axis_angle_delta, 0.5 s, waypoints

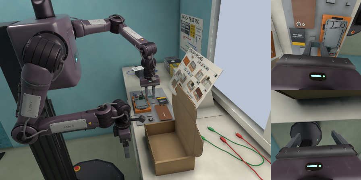R 292 -186 753, 0 0 -100, 0 -100 0, 110. L 488 125 820, 0 0 -100, -100 4 0, 30. Base. Camera 276 -855 1395, 11 88 -47, 98 -17 -8

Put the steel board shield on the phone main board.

right position: 0.0 0.1 0.0
left position: -4.9 3.4 -1.1; gripper: 2.7
base: 0.0 0.0 0.0
